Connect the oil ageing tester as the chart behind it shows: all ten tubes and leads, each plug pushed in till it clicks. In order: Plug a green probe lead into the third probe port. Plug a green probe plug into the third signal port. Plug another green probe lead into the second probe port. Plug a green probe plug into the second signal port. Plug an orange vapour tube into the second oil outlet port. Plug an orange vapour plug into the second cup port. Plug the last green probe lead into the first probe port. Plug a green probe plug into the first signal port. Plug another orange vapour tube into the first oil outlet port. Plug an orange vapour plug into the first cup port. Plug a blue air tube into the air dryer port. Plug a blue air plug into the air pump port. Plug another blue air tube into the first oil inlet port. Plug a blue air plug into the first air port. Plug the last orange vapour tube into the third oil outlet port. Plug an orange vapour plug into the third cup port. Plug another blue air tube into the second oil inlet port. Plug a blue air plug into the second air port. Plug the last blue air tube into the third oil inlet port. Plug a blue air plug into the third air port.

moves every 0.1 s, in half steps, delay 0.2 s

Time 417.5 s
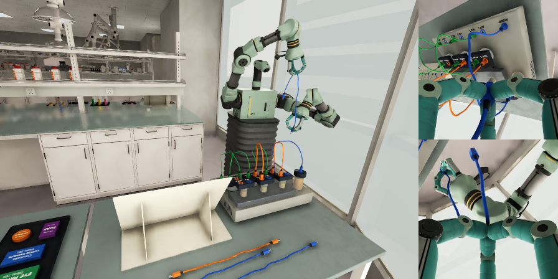C519 R626501553535591522577458548000t500491633i506504633m494503633e549481567 L628580540454586476572552547008t500512632i509494632m489493632e705570581

B511491460
B515488445
B518486437
B517486438
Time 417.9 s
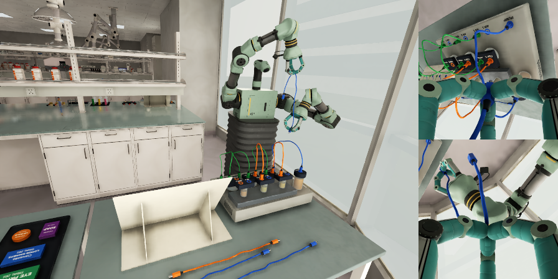C519 R616501546537591518581459541000t500491633i506504633m494503633e540481567 L617580533452585480576552540008t500512632i509494632m489493632e696570566

B515488448
B510492465
B504497484
hold
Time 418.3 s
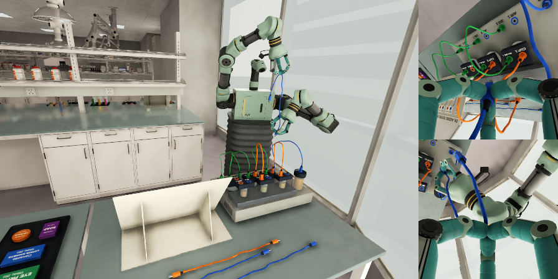C519 R596501535540591514586458529000t500491633i506504633m494503633e525481569 L596581523450586487581551529008t500512632i509494632m489493632e680570545

hold
hold
hold
Lt500489491i477509481
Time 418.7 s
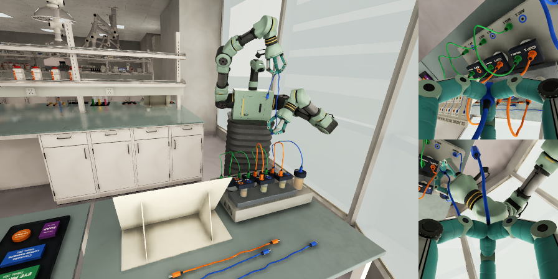C519 R596500538540591512587459528000t500491633i506504633m494503633e525481569 L596580524450585487581552527008t500512632i509494632m489493632e680570544

hold
hold
hold
hold
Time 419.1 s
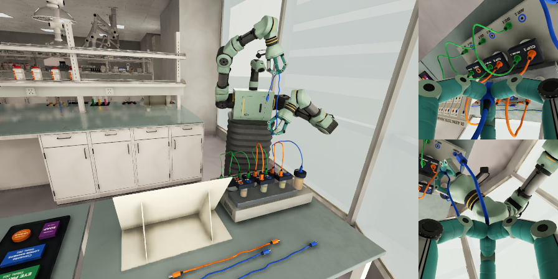C519 R595501536540591513586458528000t500491633i506504633m494503633e525481569 L595580523450586488581551528008t500512632i509494632m489493632e680570544

hold
hold
hold
hold
